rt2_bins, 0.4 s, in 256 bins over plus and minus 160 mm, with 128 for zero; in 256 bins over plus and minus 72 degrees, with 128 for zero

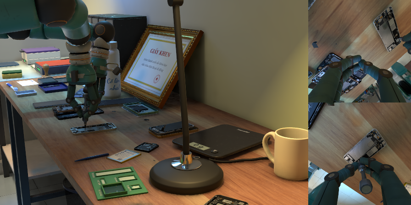R 516 -83 59, 1 0 -100, 72 -70 1, 3, tips 0 -9 145, 12 9 146, -12 13 145. L 580 45 54, -29 -12 -95, -70 -65 29, 0, tips 0 6 145, 12 -4 146, -12 -3 146. Base. Camera 172 -1256 391, 43 87 -25, 90 -45 -2

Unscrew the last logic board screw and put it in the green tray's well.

0 125 127 128 128 129 199 255 128 128 128 128 128 128 128 128 128 128 128 128 128 128 128 255 128 128 128 128 128 128 128 128 128 128 128 128
